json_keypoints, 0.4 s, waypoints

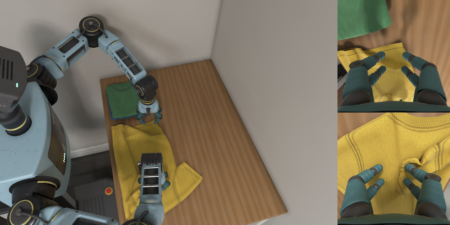R 393 -121 25, 0 0 -100, -100 2 0, 44, tips 18 -30 131, 19 30 131, -19 30 131, -19 -30 131. L 440 165 73, 0 0 -100, 98 -21 0, 35, tips 18 25 131, 19 -25 131, -19 -26 131, -19 25 131. Base. Camera 349 -473 1033, 15 55 -82, 97 -26 1
{"right": {"points": [392.6, -121.7, 144.7, 424.8, -122.0, 24.8, 360.5, -121.0, 24.7], "thumb": [18.5, -30.3, 131.1], "index": [18.6, 30.2, 130.9], "middle": [-18.6, 30.4, 131.0], "ring": [-18.6, -30.1, 131.1]}, "left": {"points": [440.5, 165.2, 193.3, 467.0, 159.5, 73.3, 413.6, 170.8, 73.4], "thumb": [18.2, 25.4, 131.3], "index": [18.6, -25.3, 131.2], "middle": [-18.6, -25.5, 131.4], "ring": [-18.6, 25.5, 131.2]}, "base": [0.0, 0.0, 0.000]}

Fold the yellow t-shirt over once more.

{"right": {"points": [392.6, -121.4, 139.3, 424.8, -121.8, 19.3, 360.4, -120.7, 19.3], "thumb": [18.2, -30.4, 131.0], "index": [18.6, 30.2, 130.8], "middle": [-18.6, 30.6, 130.9], "ring": [-18.6, -30.9, 130.6]}, "left": {"points": [453.7, 163.3, 186.6, 479.9, 157.1, 66.6, 426.9, 169.4, 66.7], "middle": [-18.6, -25.5, 131.5], "ring": [-18.6, 25.4, 131.3]}, "base": [-0.1, 0.0, 0.000]}
